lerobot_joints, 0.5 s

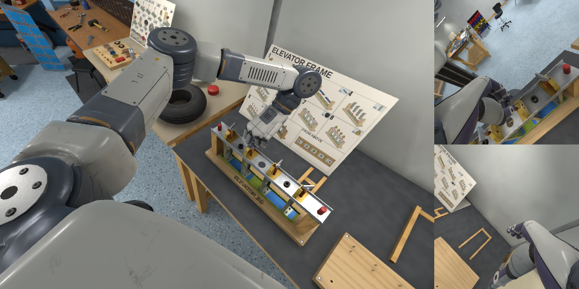R joints 115 90 -65 108 -86 102 -161, 392 -471 556, 0 0 -100, 100 0 0, 96, tips 15 -12 123, 21 106 124, 4 106 125, -13 107 122, -28 104 102. L joints 90 24 -104 79 112 -108 -148, 495 153 228, 0 -1 -100, 91 -40 0, 2, tips 22 -41 123, 22 -63 125, 7 -53 123, -10 -41 56, -22 -41 51. Torso joints 860. Base. Camera 112 40 704, 51 34 -79, 56 -83 0
{"right_j1.pos": 114.8, "right_j2.pos": 89.6, "right_j3.pos": -65.5, "right_j4.pos": 107.8, "right_j5.pos": -86.3, "right_j6.pos": 101.8, "right_j7.pos": -161.5, "right_grip.pos": 100, "right_thumb_x.pos": 15.0, "right_thumb_y.pos": -12.0, "right_thumb_z.pos": 123.1, "right_index_x.pos": 21.1, "right_index_y.pos": 105.7, "right_index_z.pos": 124.2, "right_middle_x.pos": 4.0, "right_middle_y.pos": 106.3, "right_middle_z.pos": 125.3, "right_ring_x.pos": -12.5, "right_ring_y.pos": 106.7, "right_ring_z.pos": 121.6, "right_little_x.pos": -28.1, "right_little_y.pos": 104.4, "right_little_z.pos": 102.2, "left_j1.pos": 90.0, "left_j2.pos": 23.7, "left_j3.pos": -103.5, "left_j4.pos": 79.0, "left_j5.pos": 112.0, "left_j6.pos": -108.2, "left_j7.pos": -148.2, "left_grip.pos": 2, "left_thumb_x.pos": 22.0, "left_thumb_y.pos": -40.9, "left_thumb_z.pos": 122.5, "left_index_x.pos": 22.1, "left_index_y.pos": -63.3, "left_index_z.pos": 124.8, "left_middle_x.pos": 6.8, "left_middle_y.pos": -53.2, "left_middle_z.pos": 122.7, "left_ring_x.pos": -9.8, "left_ring_y.pos": -41.1, "left_ring_z.pos": 56.3, "left_little_x.pos": -22.2, "left_little_y.pos": -41.0, "left_little_z.pos": 51.4, "t1.pos": 859.9, "forward.pos": 0.0, "left.pos": 0.0, "turn_left.pos": 0.0}

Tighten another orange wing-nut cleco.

{"right_j1.pos": 114.8, "right_j2.pos": 89.6, "right_j3.pos": -65.5, "right_j4.pos": 107.8, "right_j5.pos": -86.3, "right_j6.pos": 101.8, "right_j7.pos": -161.4, "right_grip.pos": 100, "right_thumb_x.pos": 14.9, "right_thumb_y.pos": -12.0, "right_thumb_z.pos": 123.1, "right_index_x.pos": 21.1, "right_index_y.pos": 105.6, "right_index_z.pos": 124.2, "right_middle_x.pos": 3.9, "right_middle_y.pos": 106.3, "right_middle_z.pos": 125.3, "right_ring_x.pos": -12.6, "right_ring_y.pos": 106.7, "right_ring_z.pos": 121.6, "right_little_x.pos": -28.1, "right_little_y.pos": 104.3, "right_little_z.pos": 102.2, "left_j1.pos": 90.1, "left_j2.pos": 23.6, "left_j3.pos": -103.6, "left_j4.pos": 79.1, "left_j5.pos": 111.5, "left_j6.pos": -108.2, "left_j7.pos": -148.3, "left_grip.pos": 22, "left_thumb_x.pos": 15.3, "left_thumb_y.pos": -28.9, "left_thumb_z.pos": 123.8, "left_index_x.pos": 23.9, "left_index_y.pos": -65.1, "left_index_z.pos": 125.1, "left_middle_x.pos": 6.7, "left_middle_y.pos": -65.3, "left_middle_z.pos": 124.7, "left_ring_x.pos": -9.7, "left_ring_y.pos": -41.0, "left_ring_z.pos": 62.0, "left_little_x.pos": -21.0, "left_little_y.pos": -39.8, "left_little_z.pos": 56.8, "t1.pos": 860.0, "forward.pos": 0.0, "left.pos": 0.0, "turn_left.pos": 0.0}
